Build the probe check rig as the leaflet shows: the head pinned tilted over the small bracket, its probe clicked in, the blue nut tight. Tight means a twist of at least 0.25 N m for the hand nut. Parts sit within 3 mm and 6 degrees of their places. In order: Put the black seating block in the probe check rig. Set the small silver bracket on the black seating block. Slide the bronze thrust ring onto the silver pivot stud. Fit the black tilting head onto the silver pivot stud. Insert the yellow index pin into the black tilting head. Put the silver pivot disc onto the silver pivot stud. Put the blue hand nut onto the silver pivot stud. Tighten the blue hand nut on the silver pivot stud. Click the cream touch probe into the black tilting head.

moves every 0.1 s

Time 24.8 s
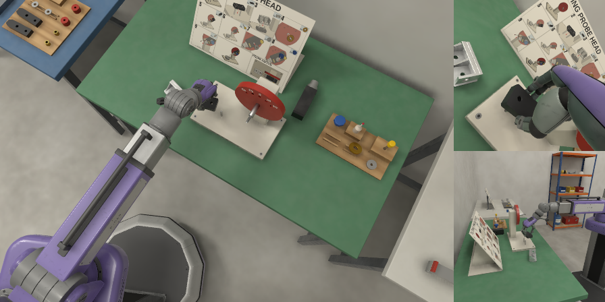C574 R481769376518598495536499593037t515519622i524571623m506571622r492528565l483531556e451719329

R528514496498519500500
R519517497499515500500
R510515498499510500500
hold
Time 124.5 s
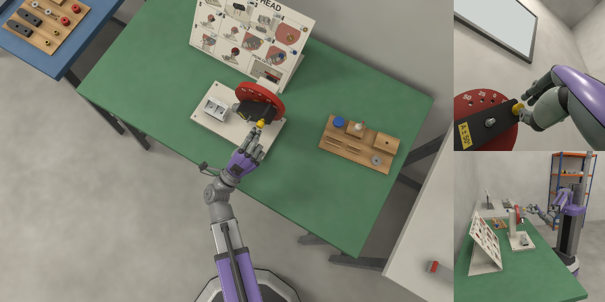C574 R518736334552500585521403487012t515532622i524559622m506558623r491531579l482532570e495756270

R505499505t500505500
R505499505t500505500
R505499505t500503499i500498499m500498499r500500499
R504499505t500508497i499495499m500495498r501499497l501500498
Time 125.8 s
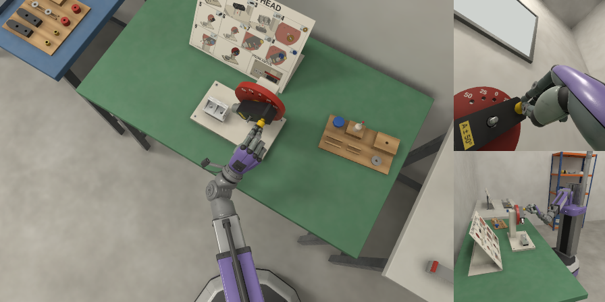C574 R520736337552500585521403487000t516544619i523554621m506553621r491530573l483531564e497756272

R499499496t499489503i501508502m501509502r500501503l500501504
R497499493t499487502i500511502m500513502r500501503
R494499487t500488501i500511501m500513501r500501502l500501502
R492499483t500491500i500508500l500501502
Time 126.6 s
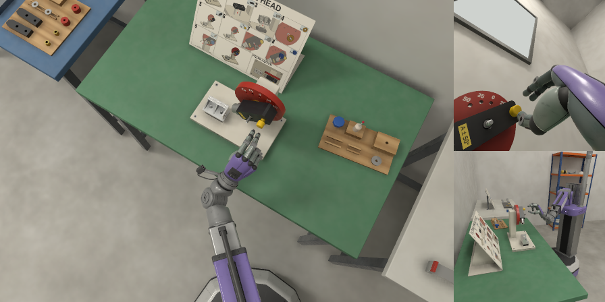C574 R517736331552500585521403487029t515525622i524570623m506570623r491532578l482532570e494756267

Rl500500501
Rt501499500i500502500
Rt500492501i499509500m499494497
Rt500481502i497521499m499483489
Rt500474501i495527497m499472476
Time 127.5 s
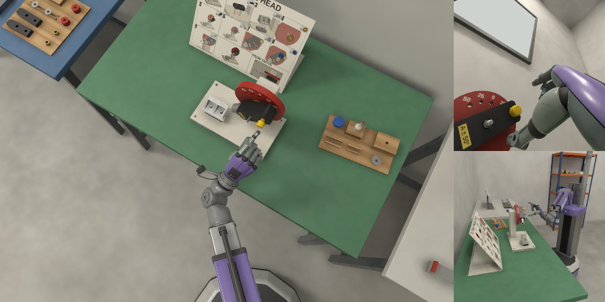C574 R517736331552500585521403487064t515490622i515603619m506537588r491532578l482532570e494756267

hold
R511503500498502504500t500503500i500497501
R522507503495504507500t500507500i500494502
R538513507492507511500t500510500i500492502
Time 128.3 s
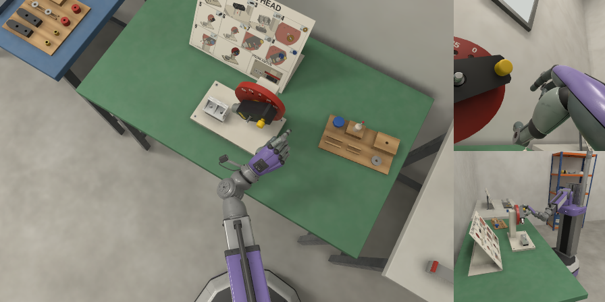C574 R542747336560529574544410499037t515509616i515586616m506537587r491532578l482532570e504752272

R556521508489509518500t501509489i501490487
R557521507490509518500t501506494i501496493
R556520505491508518500t501505496i501496496
R556521504491508518500t500501499i500500499
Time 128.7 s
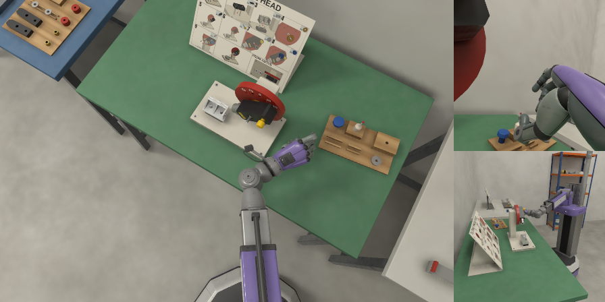C574 R563756338558551563564423503025t516518606i516578606m506537587r491532578l482532570e517748277

R557520503492508519500t500504499i500496498m500499498r500499498l501500500
R557519502492509519500t500501499i500500499m500500499r500499500l500500501
R558518500492509519500t500501500i500499500
R558517499492509519500t500505499i501494499m500500499r500500498l501500499
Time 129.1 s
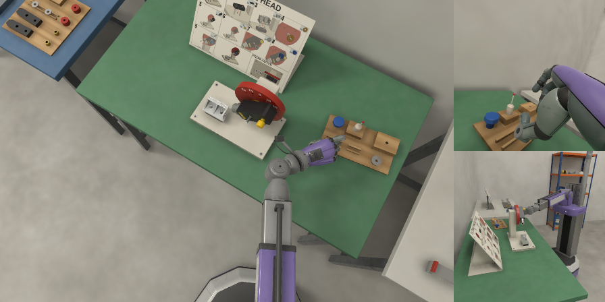C574 R584764338549570551581441502022t516519606i516577605m506536586r491531578l482532570e533743283

R559517497492509518500t500501499i500499500m500500501r500500499l500501500
R558516495492510517500t500503499i500498499m500500501
R557516492491510517500t500498500i500502501
R553515490489510516500
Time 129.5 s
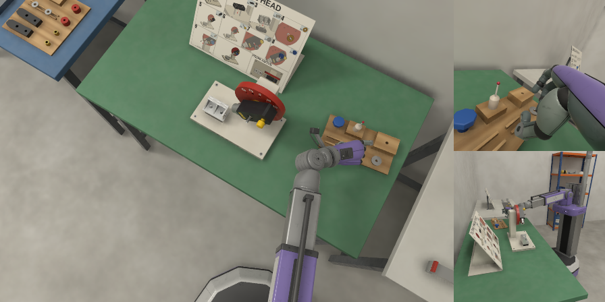C574 R606772336537585538592462496019t516521605i517575605m506536587r491531578l481532570e553739289

R549516489488510515500l501500501
R542517487487510514500
R537518486487510514500
R531517486487509515500
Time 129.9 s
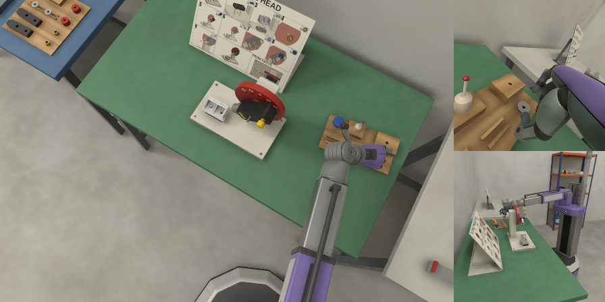C574 R619778331525594522597477490021t516520605i517576606m506536587r491531578l482532570e571736296

R527518487487509515500
R523519489488509515500
R520520491489509515500
R515520495492508513500
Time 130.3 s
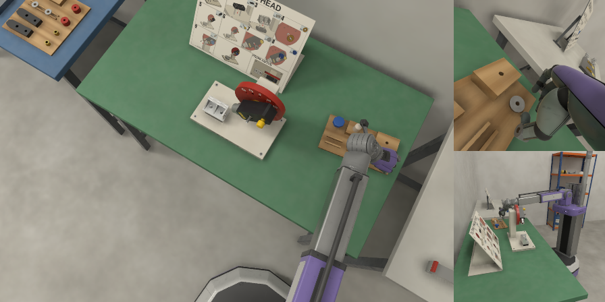C574 R628787326505600503598496479021t516520605i517576606m506536587r491531578l482532570e586736302

R511518498495506510500
R506511499498504506500
hold
R500499499
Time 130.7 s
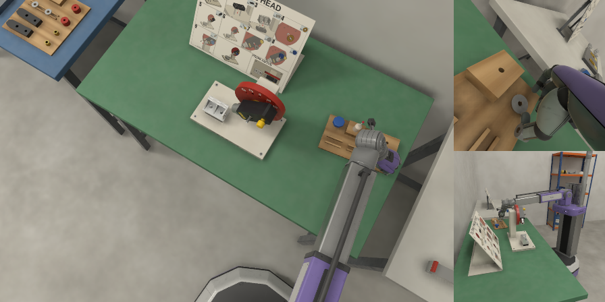C574 R630791325497600501597503475021t516520605i517576606m506536587r491531578l482532570e593738306

hold
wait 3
R499499500
hold
hold
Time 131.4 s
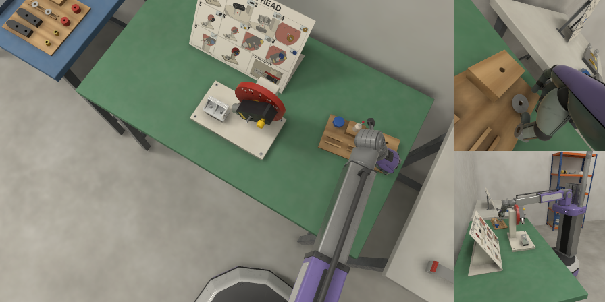C574 R630791326497600501597503475021t516520605i517576606m506536587r491531578l482532570e592738306

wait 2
R500501499
R501503500500499500500
R501505501
R501505501
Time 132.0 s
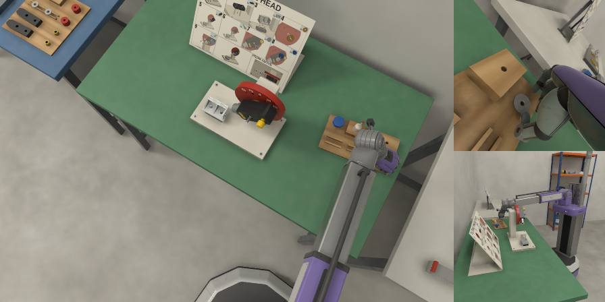C574 R630793326497600500597503476021t516520605i517576606m506536587r491531578l482532570e593739306

R501505501
R501505501
R501505501500500499500
R500506500
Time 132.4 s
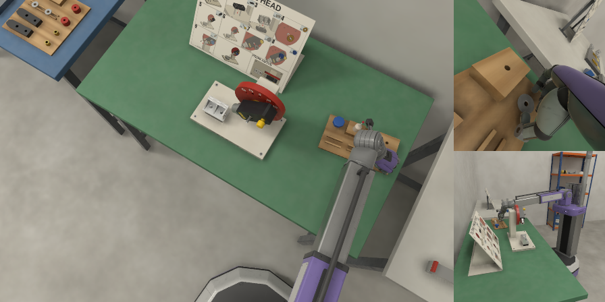C574 R631795327498600500597502476021t516520605i517576606m506536587r491531578l482532570e593741307

R500506500
R500506500
R500504500
R500499499
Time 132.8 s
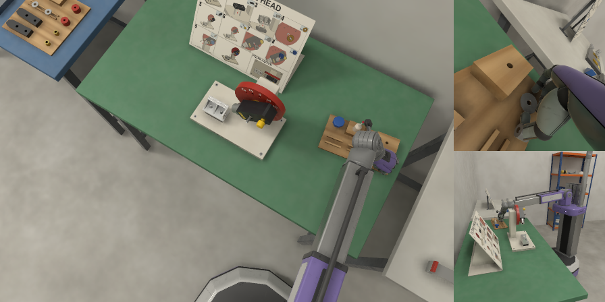C574 R631797327499600500597502476021t516520605i517576605m506536587r491531578l482532570e593743307

hold
Ri499500500
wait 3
Ri500499500
R499500499t501504499i501496500
Ri501495500
Rt501504499i501495500
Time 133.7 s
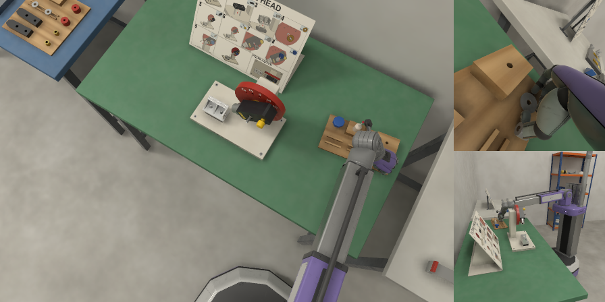C574 R631797327498600500597502476018t517522605i517574605m506536587r491531578l482532570e593743307

R500500500t500503499i500495500
Rt500503499i500495500
Rt500500499i500499500
Rt500503499i500497499m500499497r500499497l501500498
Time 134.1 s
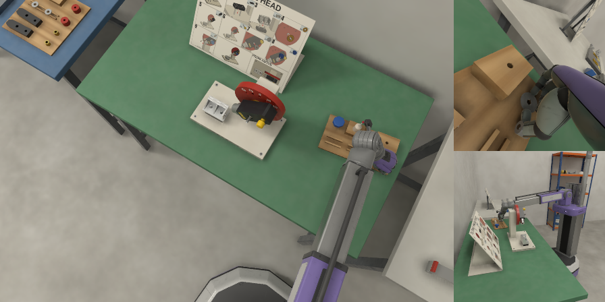C574 R631797327498600500597502476014t517524604i517570605m506536587r491531578l482532570e593743307

Rm500498496r500499496l501499496
Rt501505499i501495499m500498496r500499496
Rm500498496r500499496l501499496
Rm500499496r500499496l501500497
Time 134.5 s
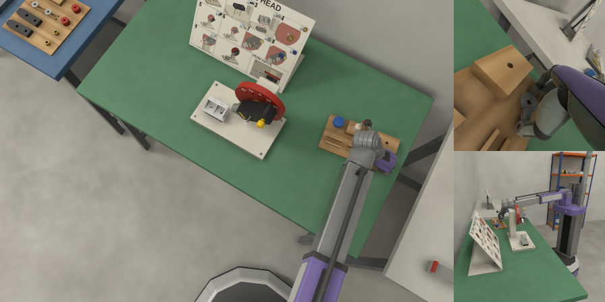C574 R631797327498600500597502476012t517524604i518569605m506534582r492530574l482531566e593743307

Rt500504499m500499496r500499496l501500497
R500499499
R500495499m500500497r500500497l501500498
R494487503503499497500t500506498i500495499m501500497r500500497l501500498
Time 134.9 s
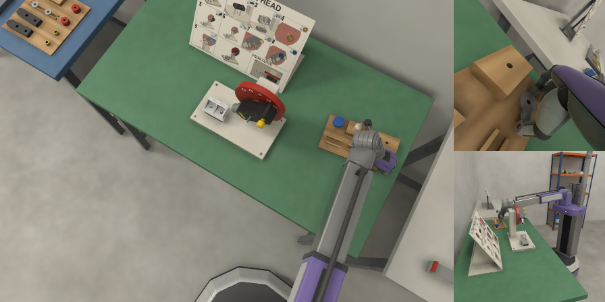C574 R631796327498600500597502476010t517525604i518568605m506533578r492529570l483531562e592742307

R484475510507497491500t501507498i501493498m501499496r500500496l501500497
R472469515510495487500i501492497m500499496r500499496l501500497
R465470517512494485500m500500496r500500496
R462476516513494484500t500507497m500500497r500500496l501500498
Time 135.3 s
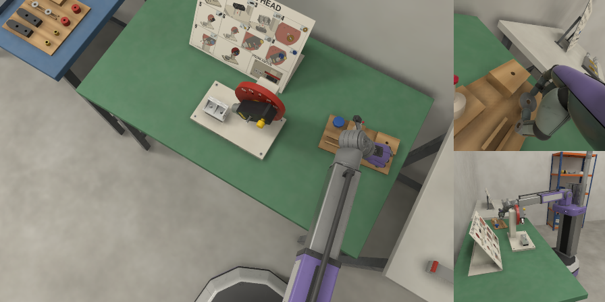C574 R623786333512599511598490481010t518525605i517568605m507532573r492529566l483531559e579738305

R459482514514494484500m500500498
R455486512514493485500
R451489510515493486500
R448493508515492487500
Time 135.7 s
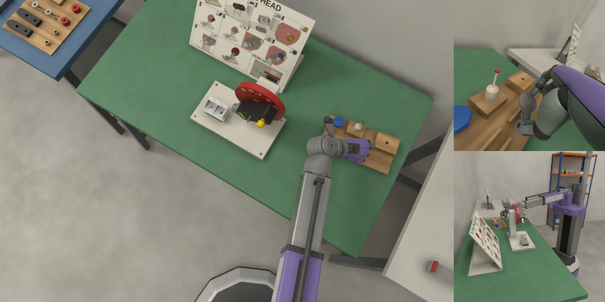C574 R607780339530590530595473486010t518526605i517568606m507532571r492529564l483531557e558740300

R446497506515491487500
R444500503515491487500
R442503500514490488500
R441504497514490488500
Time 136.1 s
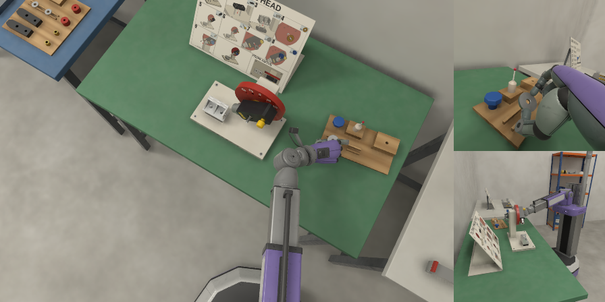C574 R589779341539578548591461489009t518526605i517568606m507532571r492529564l483531557e538749291

R441503495514490487500
R443501494514490486500
R446497495513490486500
R450493496512491486500
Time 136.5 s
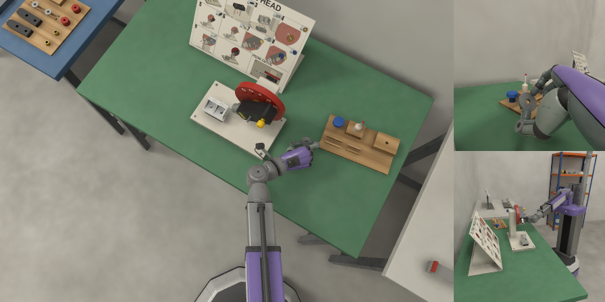C574 R564779341545558568583444493009t518526605i517568606m507532571r492529564l483531557e520760282

R452488497512492485500
R454483498513492485500
R456479498513492485500
R457474499514492485500
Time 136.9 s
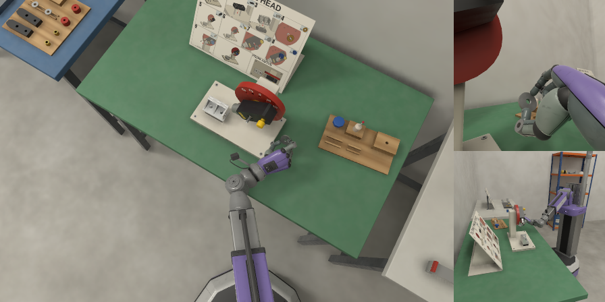C574 R545773341546538580571430492009t518526604i517568606m507532571r492529564l483531557e508766278

R457472499514493485500
R457469500514494485500t499506498i502492496m500500499r499500498
R458466500515494485500
R457463499515494485500
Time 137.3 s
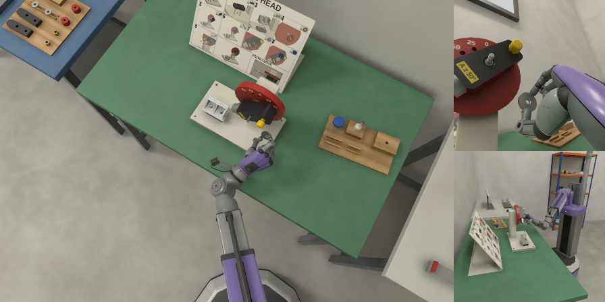C574 R528761341544514589557419484009t517526605i518568605m507532570r492528564l483531557e498769277

R457462499516494486500
R462464500514495488500
R472470503512496490500
R484479503508497493500
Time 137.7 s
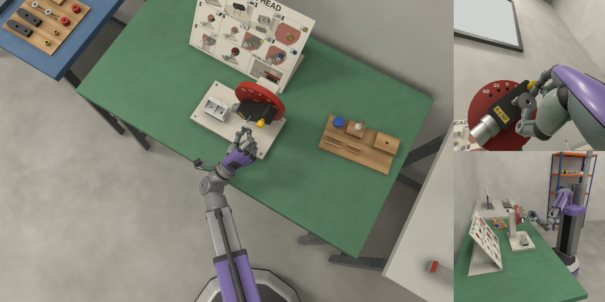C574 R514748342539493592546415474009t517526605i518568605m507532570r492528564l483531557e491768279

hold
R500496500
hold
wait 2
R502499499
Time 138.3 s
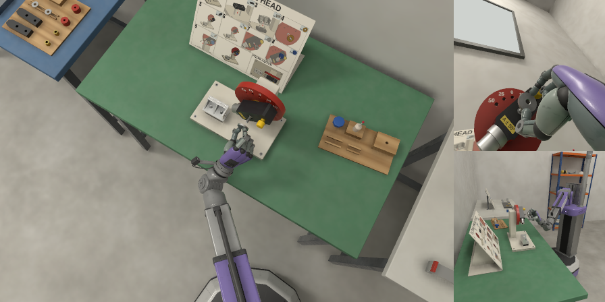C574 R511745342537487592542414471010t517525605i518568605m507532570r492528564l483531557e490768281

R503499499
R504499499
hold
hold
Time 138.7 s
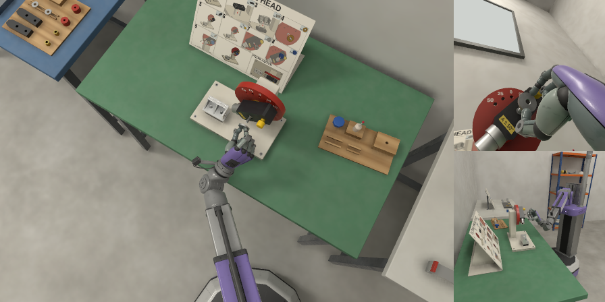C574 R512745342537487592542414471010t517525605i518568605m507532570r492528564l483531557e491768281

hold
R501499500
R502499502500502501500
R503499503499504501500
R503499505498505501500
R503499505498504501500
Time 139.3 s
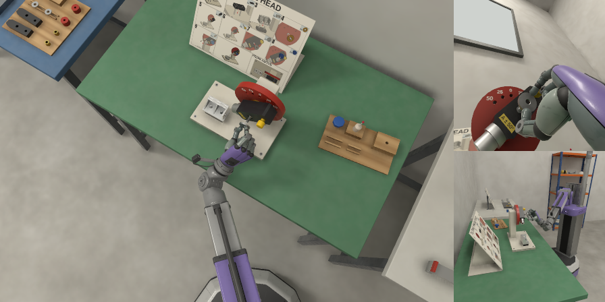C574 R512745344540488591542414470010t517525605i518568605m507532570r492528564l483531557e490767283

R504499505499503501500
R504499504499502501500
R504499504
R504499505
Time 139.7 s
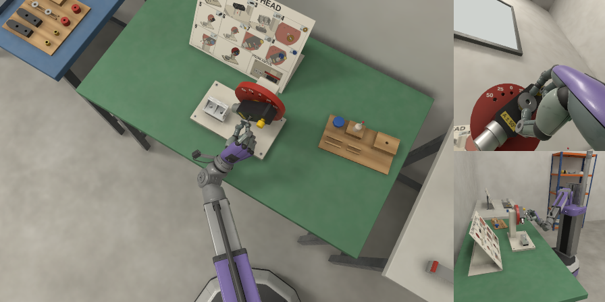C574 R513745346543490590542414470010t517525605i518568605m507532570r492528564l483531557e490767285

R505499505
R505499505
R504499505t501506498
R504499505
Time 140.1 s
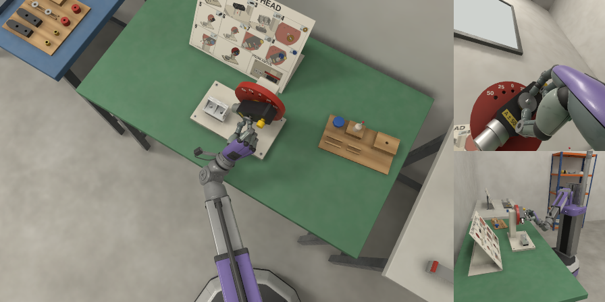C574 R515745348543490590542414470010t517525605i518568605m507532570r492528564l483531557e491767287

R504499505
R504499504
R504499505
R504499504
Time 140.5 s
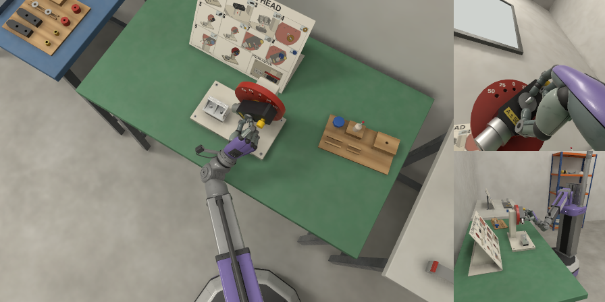C574 R516745350543490590542414470010t517525605i518568605m507532570r492528564l483531557e492767289

hold
hold
Rt500504499i500495498r500500499l500500501
R502499500t500501500i500499500r500500499l500500501
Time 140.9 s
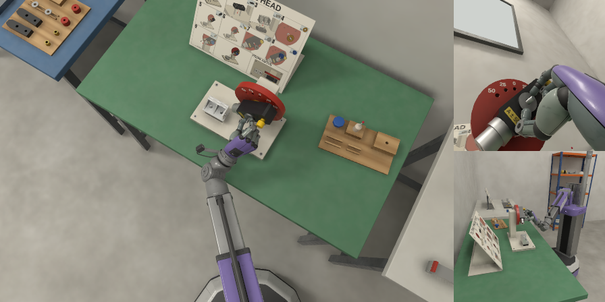C574 R516745350543490590542414470010t517525605i518568605m507532570r492528564l483531557e492767289

R502498499t500499500i500501500r499500500l501500500
Rr499500500l501500500
Rt500498500i500502500r500500499
R501499498i500502500r500500499
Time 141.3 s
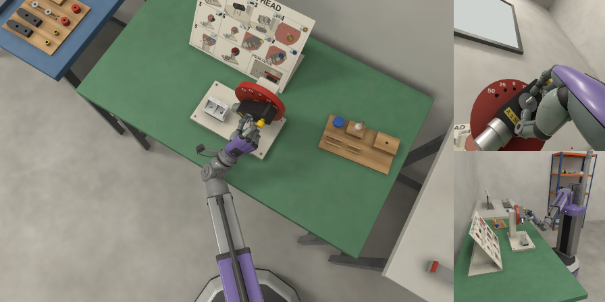C574 R517745350543490590542414470012t517524605i518569605m507532570r492528564l483531557e492767289

R498499493t500497500i500503500
R494499487i500503500m500500501r500500501l500500501
R489499479t499500499i499502500m500501508r500500503l500501505
R487499475t500501499m500501511r500502509l500500505
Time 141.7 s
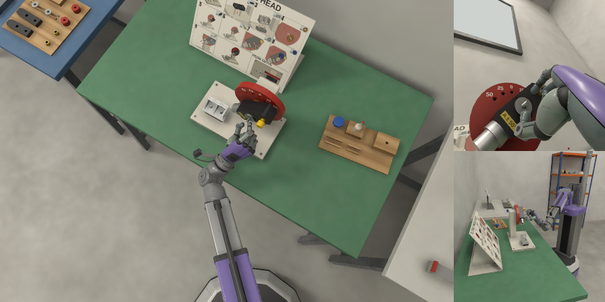C574 R513745345543490590542414470016t517522605i517572605m507533575r492528567l482531559e490767286

R490499481m499502511r500501507l500501509
Rm499503508l500500504
Rm500503506r499502506l500501507
Rm500501503r499501503l500501502
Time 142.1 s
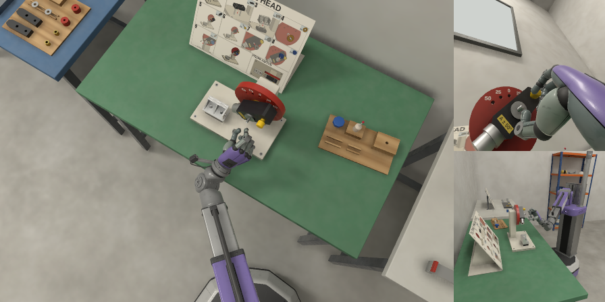C574 R511745342543490590542414470016t517523604i517573605m506535585r492530574l482531566e488766281

Rm500501502r499501503l500501502
Rr500501502l500501502
hold
R500498499
Rl500500502
hold
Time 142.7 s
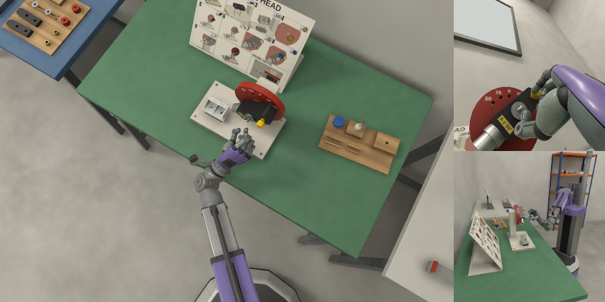C574 R511745342543490590542414470017t517523604i517573605m506536586r491532578l482532569e488766281

hold
R499499495
R497500491
R497499492
R499499496
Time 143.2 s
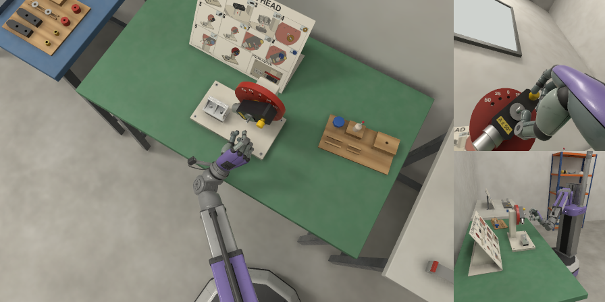C574 R510745340543490590542414470017t517523604i517573605m506536586r491532579l482532570e487766279

hold
hold
Rt500500501i500501502m500500501
Rt501495506i499508509m499505507
Rt502485514i501518514m498520527
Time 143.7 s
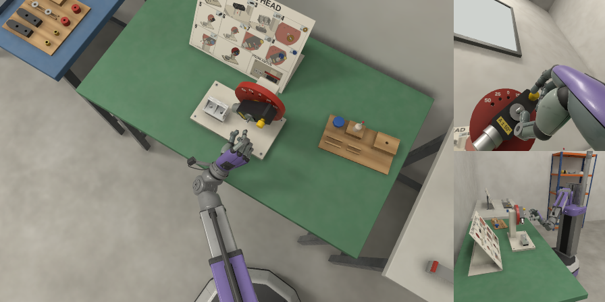C574 R510745340543490590542414470020t517521606i517575609m506537589r491532579l482532570e487766279

Rt500475516i504526511m499549535
Rt497474510i506519505m501559525
Rt498484503i505509500m502541509
Rt500492500i503504499m501524500
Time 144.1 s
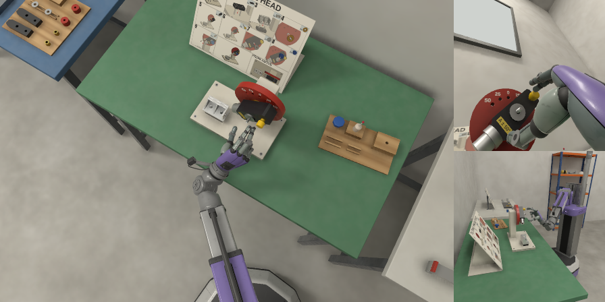C574 R510745340543490590542414470090t516493622i522601620m506595624r491532579l482532570e487766279

Ri502503499
Rt498498500
R500494498500499500500t498505500i500498501m500495500
R497484497498496499500t499509500i500494502m500490500
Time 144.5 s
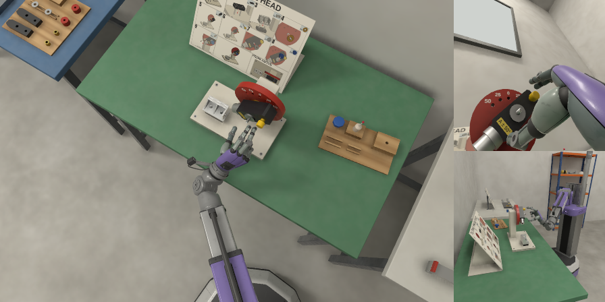C574 R510744340543490590542414470093t515491622i524603619m506604623r491532579l482532570e487766279

R497469500495491498500t500511500i500491503m500489500
R500454505492486497500t500511500i500490503m500490500
R509444509489484497500t500511500i500490502m500490500
R519442512487484497500t500509500i500490501m500496500
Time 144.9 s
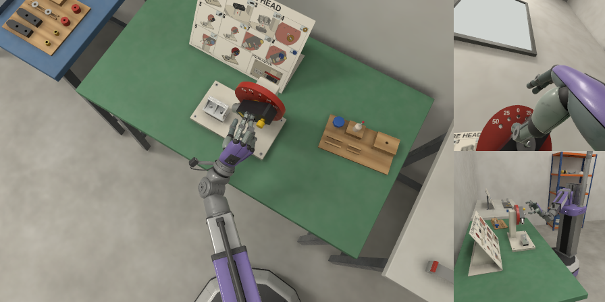C574 R510727343526500596543410488066t516507622i524589623m506588623r491532579l482532570e493750274

R530446514485485497500t500501500i500496500m500496499
R539452515484486497500t499500500i500497500m500496500
R546460516483488498500t499500500
R552468518483489498500t500503500
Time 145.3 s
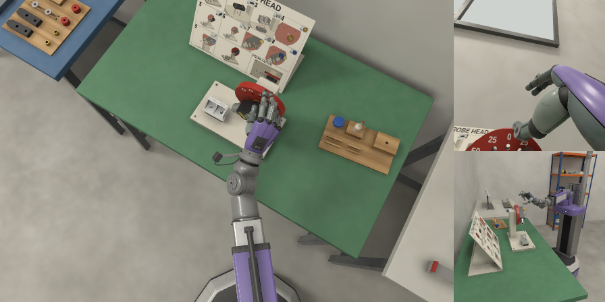C574 R521712348512518598541409512061t515509622i524585623m506584623r491532579l482532570e511728270

R556477521483490498500t500503500i500497500m500498500r500499499
R560487523482490499500t500501500i500499500m501500500r500500499
R559499523481491499500
R557508524480492500500i500501500m500501500
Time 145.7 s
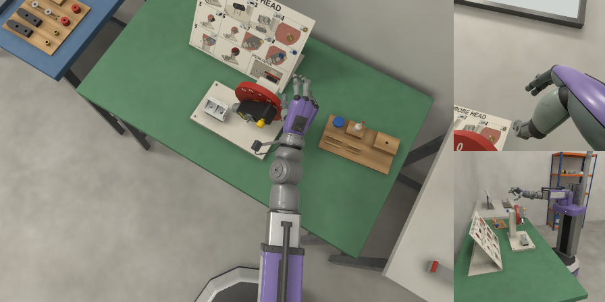C574 R545708357498543590535416541058t515511622i524583623m507584623r491532578l482532570e533714274

R554518523479493500500
R552526521479495500500
R550534518478497500500
R547539516478498501500
